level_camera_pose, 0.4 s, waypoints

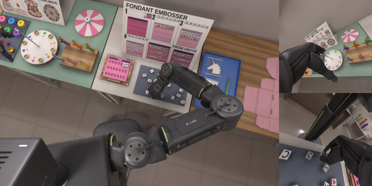R 78 866 164, 0 100 1, -65 1 -76, 6, tips 13 27 104, 13 54 105, 5 36 57, -8 33 50, -17 33 46. L -499 559 291, 0 100 0, 17 0 -99, 81, tips 13 10 103, 18 -89 104, 3 -90 105, -11 -90 102, -24 -88 86. Base. Camera 909, -1 98 20, 100 1 0
R520717291500600501435501424006t500500500i500500500m500500500r500500500l500500500 L375640323500600500517500401081t500500500i500500500m500500500r500500500l500500500 B500500500

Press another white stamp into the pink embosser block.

R509708301500600500403500474000t501513496i502487496m500500497r500501498l500500498
